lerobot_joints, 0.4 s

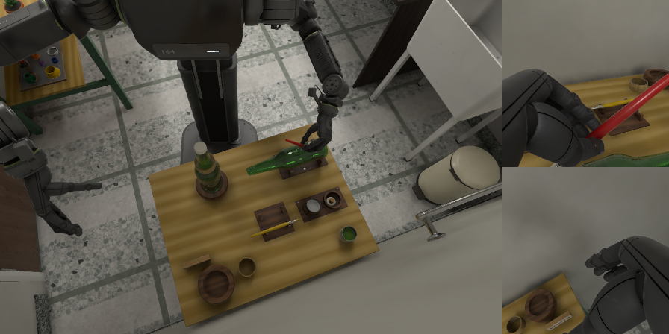R joints 80 64 -66 112 78 -65 99, 548 -188 422, 11 75 -66, 84 -42 -34, 81, tips 13 -10 103, 18 89 104, 3 90 105, -11 90 102, -24 88 86. L joints -49 19 35 125 90 -43 -11, 296 327 158, 33 -64 -70, -94 -29 -17, 6, tips 12 -27 105, 18 -46 106, 3 -47 106, -11 -46 103, -23 -42 91. Torso joints 819. Base. Camera 692 121 998, -36 3 -93, 3 100 2
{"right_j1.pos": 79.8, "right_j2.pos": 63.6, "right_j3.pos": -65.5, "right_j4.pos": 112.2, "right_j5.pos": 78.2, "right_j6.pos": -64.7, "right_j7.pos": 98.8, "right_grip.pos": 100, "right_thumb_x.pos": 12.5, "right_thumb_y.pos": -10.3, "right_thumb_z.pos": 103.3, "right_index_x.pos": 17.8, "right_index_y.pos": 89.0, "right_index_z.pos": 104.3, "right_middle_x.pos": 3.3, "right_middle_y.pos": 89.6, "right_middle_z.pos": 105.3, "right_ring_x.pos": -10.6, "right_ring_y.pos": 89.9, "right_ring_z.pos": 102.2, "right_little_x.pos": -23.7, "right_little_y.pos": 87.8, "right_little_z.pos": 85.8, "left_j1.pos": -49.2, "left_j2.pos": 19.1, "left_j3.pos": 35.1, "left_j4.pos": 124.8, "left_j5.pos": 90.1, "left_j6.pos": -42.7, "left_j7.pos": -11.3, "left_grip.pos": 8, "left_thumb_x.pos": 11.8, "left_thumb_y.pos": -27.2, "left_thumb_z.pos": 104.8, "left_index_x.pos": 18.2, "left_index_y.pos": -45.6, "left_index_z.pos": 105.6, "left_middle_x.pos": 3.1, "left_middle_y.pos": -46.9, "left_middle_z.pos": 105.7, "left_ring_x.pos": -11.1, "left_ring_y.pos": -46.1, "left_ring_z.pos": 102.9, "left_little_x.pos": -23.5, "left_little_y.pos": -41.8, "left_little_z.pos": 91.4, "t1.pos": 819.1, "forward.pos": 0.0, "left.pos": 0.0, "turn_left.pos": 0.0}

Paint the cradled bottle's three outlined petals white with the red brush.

{"right_j1.pos": 79.8, "right_j2.pos": 63.6, "right_j3.pos": -65.5, "right_j4.pos": 112.2, "right_j5.pos": 78.2, "right_j6.pos": -64.7, "right_j7.pos": 98.8, "right_grip.pos": 100, "right_thumb_x.pos": 12.5, "right_thumb_y.pos": -10.3, "right_thumb_z.pos": 103.3, "right_index_x.pos": 17.8, "right_index_y.pos": 89.0, "right_index_z.pos": 104.3, "right_middle_x.pos": 3.3, "right_middle_y.pos": 89.6, "right_middle_z.pos": 105.3, "right_ring_x.pos": -10.6, "right_ring_y.pos": 89.9, "right_ring_z.pos": 102.2, "right_little_x.pos": -23.7, "right_little_y.pos": 87.8, "right_little_z.pos": 85.8, "left_j1.pos": -51.0, "left_j2.pos": 16.9, "left_j3.pos": 33.7, "left_j4.pos": 127.8, "left_j5.pos": 87.7, "left_j6.pos": -41.5, "left_j7.pos": -10.6, "left_grip.pos": 0, "left_thumb_x.pos": 12.4, "left_thumb_y.pos": -40.2, "left_thumb_z.pos": 100.8, "left_index_x.pos": 17.6, "left_index_y.pos": -37.8, "left_index_z.pos": 103.0, "left_middle_x.pos": 3.3, "left_middle_y.pos": -44.7, "left_middle_z.pos": 104.4, "left_ring_x.pos": -10.2, "left_ring_y.pos": -42.6, "left_ring_z.pos": 101.0, "left_little_x.pos": -23.3, "left_little_y.pos": -42.2, "left_little_z.pos": 91.6, "t1.pos": 819.1, "forward.pos": -0.1, "left.pos": -0.1, "turn_left.pos": 0.0}
